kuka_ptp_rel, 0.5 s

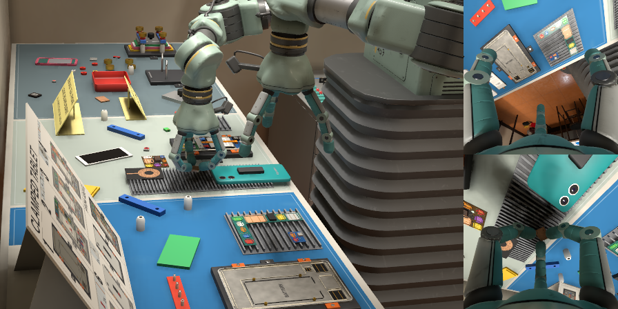R joints 76 16 -86 91 -139 109 125, 497 -23 40, 0 0 -100, -8 100 0, 19, tips 0 -17 133, 15 9 132, -15 9 132. L joints 113 55 -102 121 -110 109 -61, 409 263 221, 0 0 -100, 0 -100 0, 142, tips 0 82 147, 71 -41 147, -71 -41 147. Torso joints 365. Base. Camera 786 1410 696, -23 -89 -39, -97 22 6

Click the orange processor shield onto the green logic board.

R: PTP_REL {A1 1.28, A2 12.89, A3 -1.68, A4 8.04, A5 3.21, A6 -3.15, A7 -13.49}
R: GRIP(3.9)
